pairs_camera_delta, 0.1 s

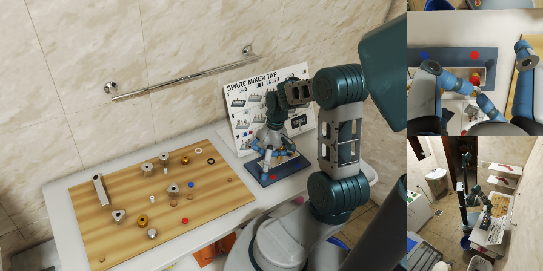R 239 83 1168, -1 74 67, -96 -19 19, 13, tips 0 -16 127, 102 0 153, 0 16 127, -102 0 153. Base. Camera 916, 2 -74 -67

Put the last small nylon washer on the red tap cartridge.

position x=+0 y=+9 z=+8 rotation rx=+0.1 ry=+0.0 rz=+0.0 grip=-13 thumb thumb_x=+0 thumb_y=+2 thumb_z=-1 index index_x=+0 index_y=+0 index_z=+0 middle middle_x=+0 middle_y=-3 middle_z=-2 ring ring_x=+0 ring_y=+0 ring_z=+0 | base forward=+0 left=+0 turn_left=+0.0
